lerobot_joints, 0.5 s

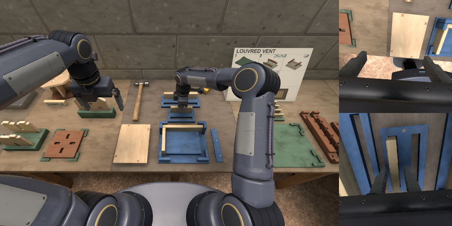R joints -8 58 13 74 -36 61 -54, 564 -66 50, 0 0 -100, -100 0 0, 32. L joints -10 4 1 101 -20 80 15, 381 232 286, 0 0 -100, 0 -100 0, 110. Torso joints 514. Base. Head 0 53. Camera 47 1 699, 60 0 -80, 0 -100 0
{"right_j1.pos": -7.8, "right_j2.pos": 57.8, "right_j3.pos": 13.2, "right_j4.pos": 73.5, "right_j5.pos": -35.6, "right_j6.pos": 60.6, "right_j7.pos": -53.5, "right_grip.pos": 29, "left_j1.pos": -10.0, "left_j2.pos": 3.9, "left_j3.pos": 1.2, "left_j4.pos": 100.7, "left_j5.pos": -20.0, "left_j6.pos": 80.1, "left_j7.pos": 15.4, "left_grip.pos": 100, "t1.pos": 514.4, "forward.pos": 0.0, "left.pos": 0.0, "turn_left.pos": 0.0, "pan.pos": -0.1, "tilt.pos": 53.3}

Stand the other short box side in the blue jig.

{"right_j1.pos": -7.7, "right_j2.pos": 58.0, "right_j3.pos": 13.1, "right_j4.pos": 73.6, "right_j5.pos": -35.7, "right_j6.pos": 60.4, "right_j7.pos": -53.5, "right_grip.pos": 0, "left_j1.pos": -10.0, "left_j2.pos": 3.9, "left_j3.pos": 1.2, "left_j4.pos": 100.7, "left_j5.pos": -20.0, "left_j6.pos": 80.1, "left_j7.pos": 15.4, "left_grip.pos": 100, "t1.pos": 514.4, "forward.pos": -0.1, "left.pos": -0.1, "turn_left.pos": 0.0, "pan.pos": 0.0, "tilt.pos": 53.3}
